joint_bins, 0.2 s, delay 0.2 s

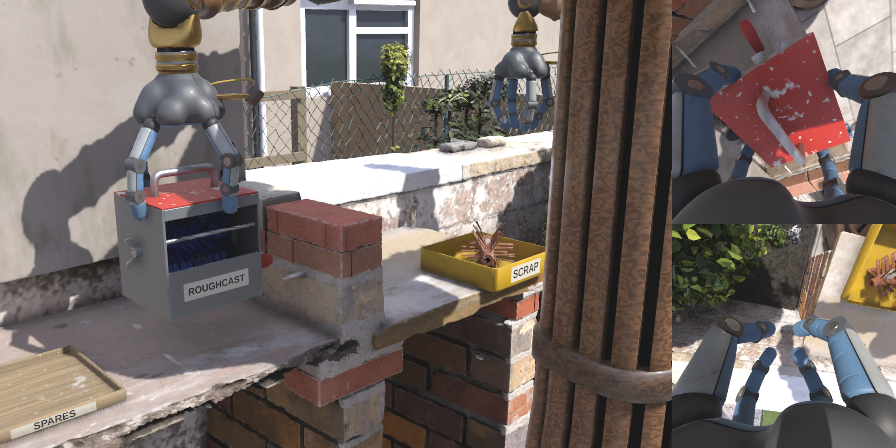R joints 71 79 -87 114 81 -97 -24, 598 -397 278, -1 0 -100, 40 92 0, 42, tips 0 -31 179, 31 0 179, 0 31 179, -31 0 179. L joints -13 91 100 139 -83 -83 -98, 325 533 259, 0 -1 -100, -89 -46 1, 146, tips 0 84 179, 88 0 180, -1 -82 179, -91 2 180. Torso joints 395. Base. Camera -693 857 488, 84 -48 -25, -50 -87 -1

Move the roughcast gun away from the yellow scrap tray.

128 128 128 128 128 128 128 55 128 128 128 128 128 128 128 128 128 128 128 128 129 121 141 124 142 132 128 172 128 128 128 128 128 128 128 128 128 128 128 128 127 128 128 128
